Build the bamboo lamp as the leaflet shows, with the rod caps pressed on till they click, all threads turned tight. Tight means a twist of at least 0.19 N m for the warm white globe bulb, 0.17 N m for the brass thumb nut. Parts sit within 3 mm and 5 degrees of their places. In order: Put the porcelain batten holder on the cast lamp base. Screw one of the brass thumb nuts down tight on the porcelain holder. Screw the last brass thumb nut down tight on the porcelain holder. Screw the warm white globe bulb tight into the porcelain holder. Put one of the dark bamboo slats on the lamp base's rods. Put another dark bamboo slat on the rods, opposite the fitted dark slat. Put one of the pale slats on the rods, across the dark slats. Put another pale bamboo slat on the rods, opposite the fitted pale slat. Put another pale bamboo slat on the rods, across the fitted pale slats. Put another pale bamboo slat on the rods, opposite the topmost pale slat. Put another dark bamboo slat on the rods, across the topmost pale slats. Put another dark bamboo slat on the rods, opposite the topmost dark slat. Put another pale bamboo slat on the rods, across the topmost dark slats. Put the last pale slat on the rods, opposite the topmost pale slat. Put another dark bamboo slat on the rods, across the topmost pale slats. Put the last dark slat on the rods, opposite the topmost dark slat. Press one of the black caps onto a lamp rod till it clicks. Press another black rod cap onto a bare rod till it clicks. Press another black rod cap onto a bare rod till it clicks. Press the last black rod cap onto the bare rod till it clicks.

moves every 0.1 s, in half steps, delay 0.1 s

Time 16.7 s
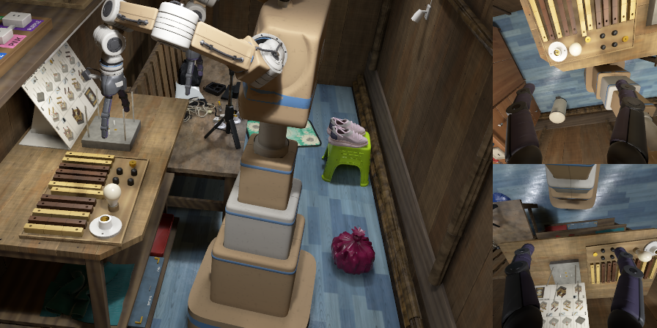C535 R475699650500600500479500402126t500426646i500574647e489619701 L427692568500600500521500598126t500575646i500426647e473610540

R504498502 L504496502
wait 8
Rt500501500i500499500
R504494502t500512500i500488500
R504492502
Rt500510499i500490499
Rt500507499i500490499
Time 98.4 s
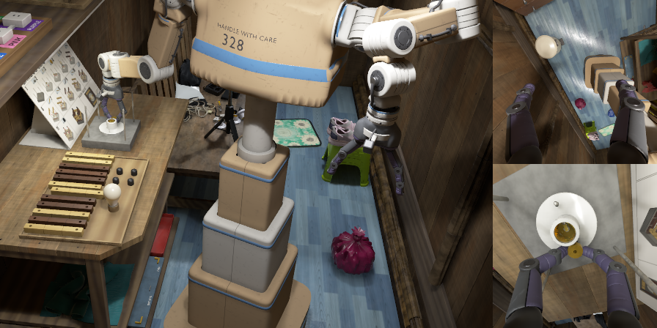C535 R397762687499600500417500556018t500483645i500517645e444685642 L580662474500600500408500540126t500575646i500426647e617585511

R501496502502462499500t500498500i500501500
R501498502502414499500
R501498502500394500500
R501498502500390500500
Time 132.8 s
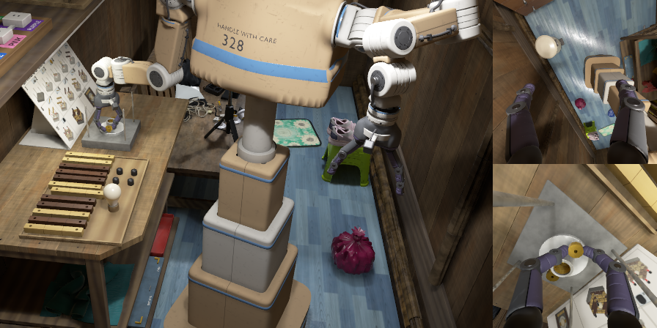C535 R396762670500600500415499447018t500484645i500518646e453688638 L580662474500600500408500540126t500575646i500426647e617585511

R503502500
R503504500
hold
R504500499
hold
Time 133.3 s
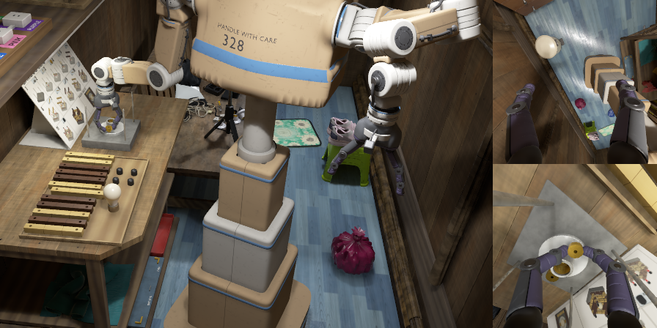C535 R396762669500600500415500447017t500484645i500518646e453688638 L580662474500600500408500540126t500575646i500426647e617585511

hold
R502502499
hold
R502504499
hold
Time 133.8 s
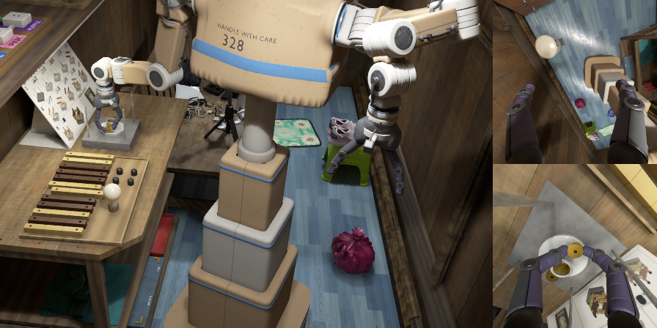C535 R396762669500600500415500447017t500483645i500518646e453688638 L580662474500600500408500540126t500575646i500426647e617585511

R505500497
R503500498
hold
R502502499
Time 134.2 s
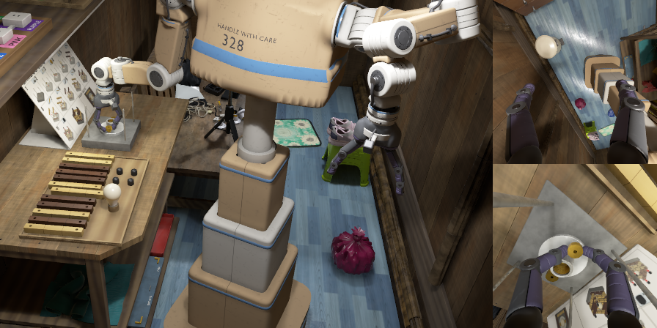C535 R395762669500600500415500447017t500483645i500517646e453688638 L580662474500600500408500540126t500575646i500426647e617585511

hold
R501504502
R502502499
R502500496
R500500497
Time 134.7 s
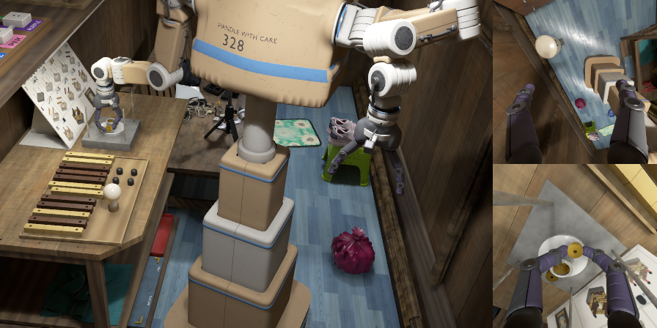C535 R395762669500600500415500447017t500483645i500517646e453688638 L580662474500600500408500540126t500575646i500426647e617585511

hold
R500502500
hold
R502504499
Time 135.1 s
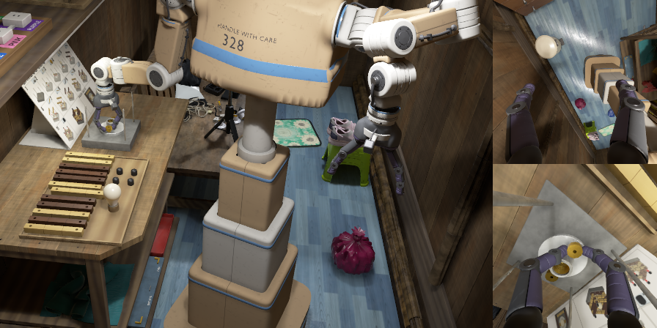C535 R395762669500600500415500447017t500483645i500517646e453688638 L580662474500600500408500540126t500575646i500426647e617585511

R500502497
R500500497
R500500500
R500502500
hold
R500504500
hold
R499500498
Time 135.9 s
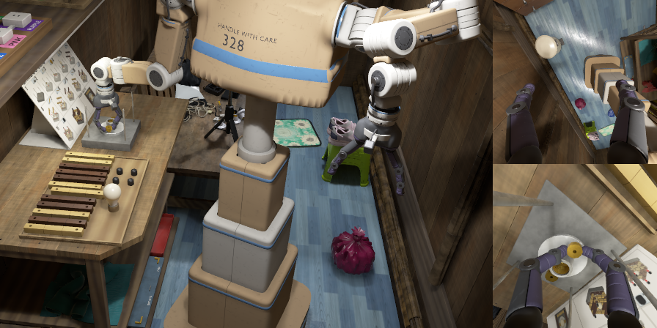C535 R395762669500600500415500447017t500482645i500517646e452688638 L580662474500600500408500540126t500575646i500426647e617585511

R498498497
hold
hold
hold
R499502498
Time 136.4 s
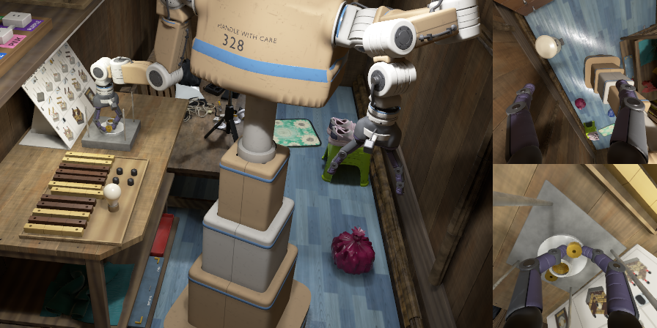C535 R395762669500600500415500447018t500482645i500516646e452688638 L580662474500600500408500540126t500575646i500426647e617585511

R499506498i500483494
R499506498500498500500
hold
R500498500500500500500
hold
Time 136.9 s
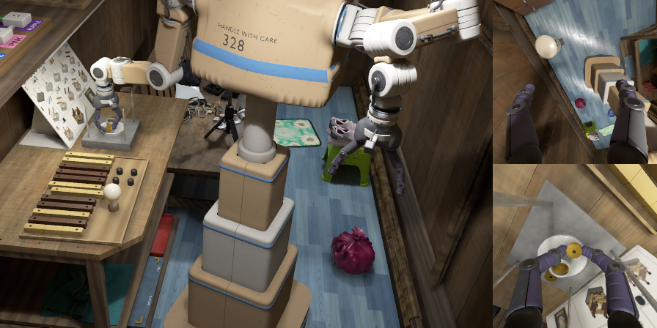C535 R395762669500600500415500447017t500482645i500516646e453688638 L580662474500600500408500540126t500575646i500426647e617585511

hold
hold
hold
hold
R499500498498514501500t500514495i500482493
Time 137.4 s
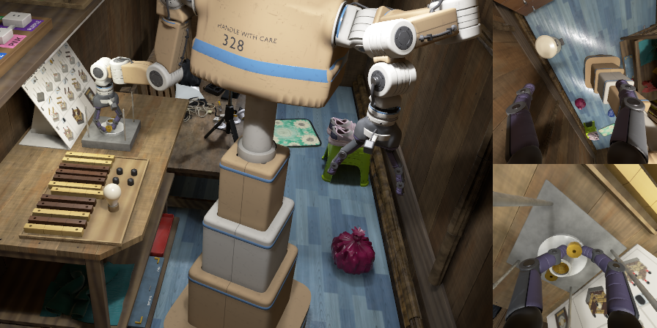C535 R395762669500600500415500447018t500482645i500516646e453688638 L580662474500600500408500540126t500575646i500426647e617585511

R499500498498530501500t500515494i500481492
R499500498500538500500
R499500498500540500500
R499500498500538500500
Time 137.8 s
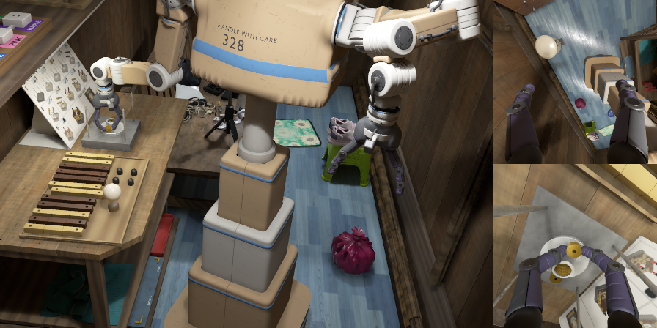C535 R395762669500600500407500463017t500482646i500516646e452688637 L580662474500600500408500540126t500575646i500426647e617585511

R499500498500538500500
R499500498500538500500
R499500498498538501500t500511496i500486495
R500498497498526501500t500504499i500495499
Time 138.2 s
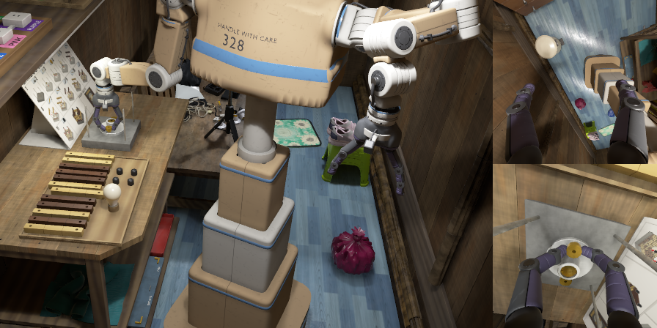C535 R395762669500600500400500493017t500481646i500516646e452688636 L580662474500600500408500540126t500575646i500426647e617585511

R499496496500510500500t500499500i500501500
R499498496500484500500t500497500i500503500
R500498497500460500500
R501498502500450500500
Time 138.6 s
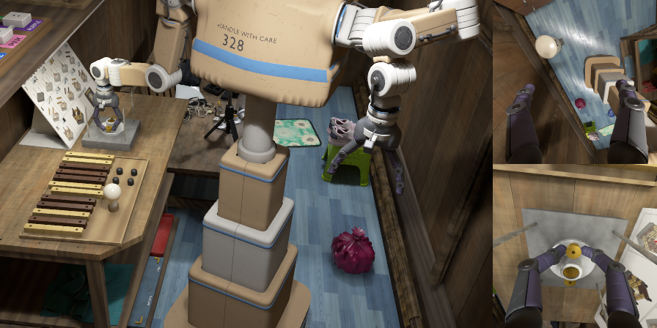C535 R395761669500600500400500496022t500479646i500517646e452688635 L580662474500600500408500540126t500575646i500426647e617585511

R502498503500448500500
R501498504500446500500i500501500
R501498502500450500500i500499500
R500498500498470501500t500505498i500492497
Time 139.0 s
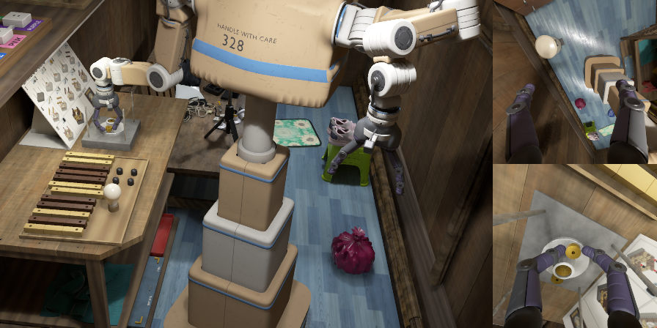C535 R395761669500600500409500459025t500478646i500519647e453688637 L580662474500600500408500540126t500575646i500426647e617585511

R500498500498500501500t500512496i500482493
R498498501500546500500t500519493i500475488
R500498503500586500500t500519493i500476489
R500498503500606500500
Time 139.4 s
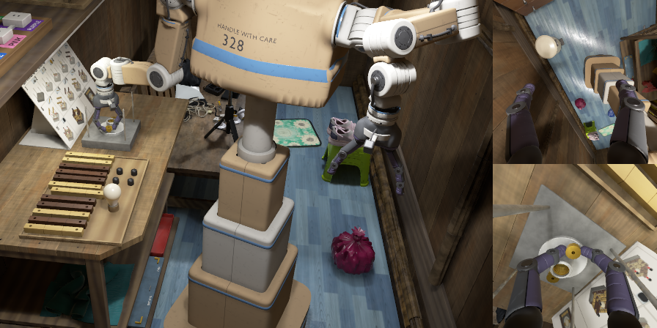C535 R395761668500600500409500459019t500479645i500515645e453688637 L580662474500600500408500540126t500575646i500426647e617585511

R500498503500608500500t500517493i500478490
R501498502500608500500t500515494i500479491
R501498502500602500500t500511496i500485494
R501498502500566500500t500504499i500494498
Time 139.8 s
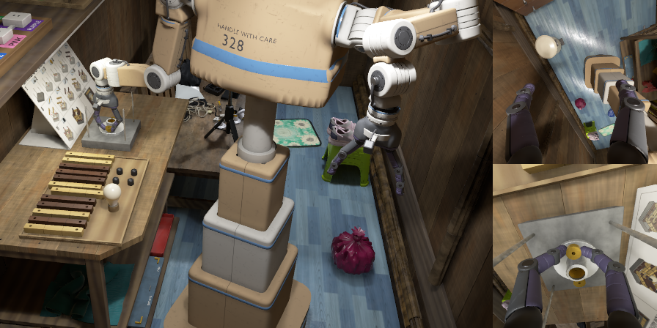C535 R395761669500600500406500534018t500480645i500515645e451688634 L580662474500600500408500540126t500575646i500426647e617585511

R503498500500518500500t500499500i500501500
R503498500500462500500t500498500i500501500
R501498502500416500500t500498500
R501498502500394500500
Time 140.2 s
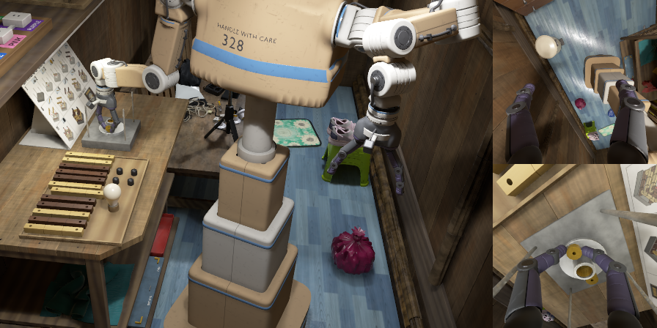C535 R395761669499600500414500550022t500479645i500517646e451688633 L580662474500600500408500540126t500575646i500426647e617585511

R501498502500388500500
R501498502500390500500t500502500
R501498502500394500500t500499501i500501501
R501498502498436501500t500506498i500491497
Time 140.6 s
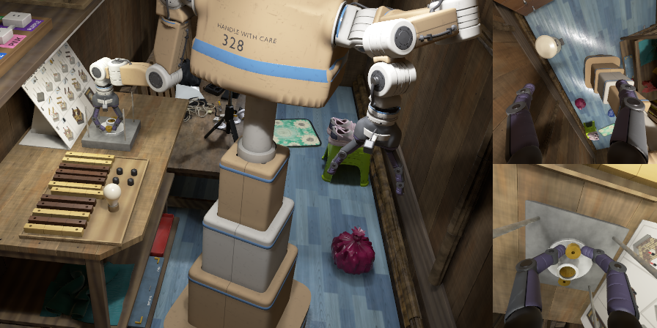C535 R395761668500600500404500473023t500477646i500517646e453688637 L580662474500600500408500540126t500575646i500426647e617585511

R501498502498486501500t500514495i500480492
R500498500498544501500t500519492i500474487
R500498500500586500500t500517494i500477489
R501498502499606498500t500516494i500479490
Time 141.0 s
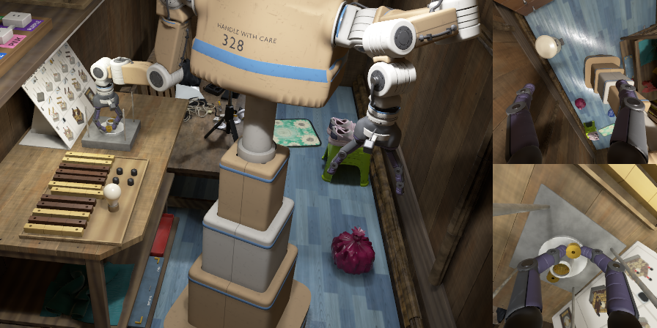C535 R395761669500600500409500459017t500480645i500514645e453688637 L580662474500600500408500540126t500575646i500426647e617585511

R501498502499610498500t500514495i500480492
R502498499500610500500t500513495i500481492
R502498499500602500500t500509497i500486495
R502498499500566500500t500503499i500495498
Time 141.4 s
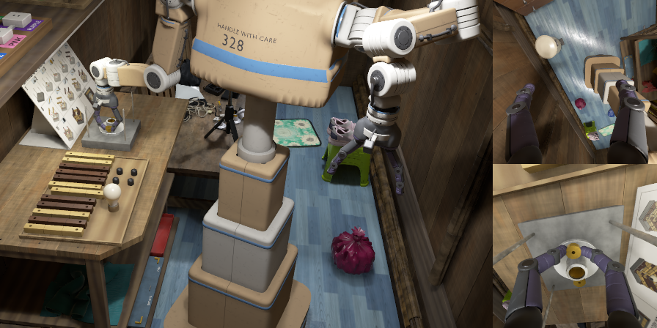C535 R395761669500600500406500535017t500481645i500515645e451688634 L580662474500600500408500540126t500575646i500426647e617585511

R500498497500522500500t500499500i500501500
R500498497500464500500t500497500i500501500
R502498499500416500500t500498500
R502498503500394500500
